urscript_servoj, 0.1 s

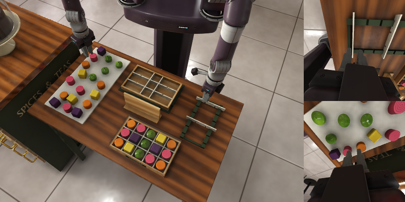R joints 43 29 29 121 -47 1 -56, 257 -371 112, -1 0 -100, 87 -49 0, 16. L joints 11 24 54 96 5 6 51, 346 239 69, 0 -1 -100, 92 -40 0, 20. Torso joints 771. Base. Camera 952 122 939, -51 -12 -85, -24 97 0
servoj([0.7433, 0.5098, 0.5130, 2.1125, -0.8265, 0.0105, -0.9722]) # right
rq_move(211) # right
servoj([0.1847, 0.4166, 0.9453, 1.6749, 0.0889, 0.1051, 0.8890]) # left
rq_move(200) # left
set_torso([0.771])
set_base([0.000, 0.000, 0.0000])

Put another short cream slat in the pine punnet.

servoj([0.7433, 0.5093, 0.5141, 2.1118, -0.8265, 0.0111, -0.9722]) # right
servoj([0.2427, 0.4594, 0.9237, 1.6593, -0.0061, 0.0915, 1.0389]) # left
set_base([0.000, 0.000, -0.0001])
